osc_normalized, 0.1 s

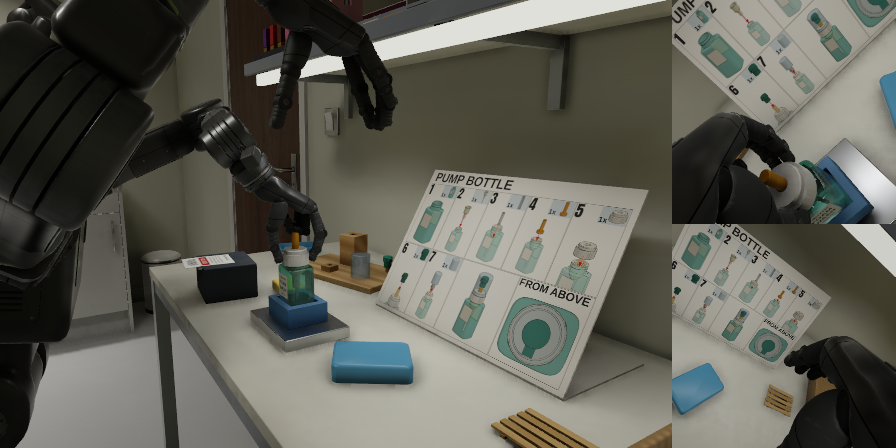R 395 -347 360, 0 0 -100, 100 0 0, 96, tips 15 -12 123, 21 106 124, 4 106 125, -13 107 122, -28 104 102. L 443 -89 138, 0 -3 -100, -100 8 0, 42, tips 15 -16 125, 23 -73 126, 7 -73 126, -10 -40 66, -22 -39 59. Base. Camera 174 -870 347, 39 90 -19, 92 -40 -1

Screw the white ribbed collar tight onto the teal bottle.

[0.000, 0.000, 0.000, 0.000, 0.000, 0.000, -1.00, 0.000, 0.000, 0.000, 0.000, 0.000, 0.000, 0.000, 0.000, 0.000, 0.000, 0.000, 0.000, 0.000, 0.000, 0.000, 0.000, 0.000, 0.000, 0.000, 0.000, 0.000, 0.43, 0.000, -0.036, 0.001, 0.001, -0.011, -0.006, 0.000, 0.025, -0.006, 0.000, 0.000, 0.000, 0.000, 0.000, 0.000, 0.000, 0.000, 0.000]
